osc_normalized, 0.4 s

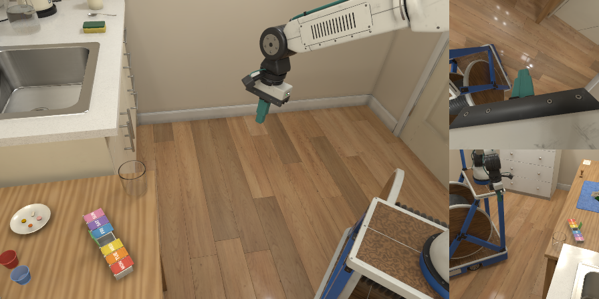R 178 -617 998, 10 -7 -99, -9 -99 6, 0. Camera 872 -307 1554, -63 -39 -67, -55 83 4

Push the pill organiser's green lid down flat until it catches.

[0.553, -0.253, -0.070, -0.060, -0.077, -0.060, 1.00]
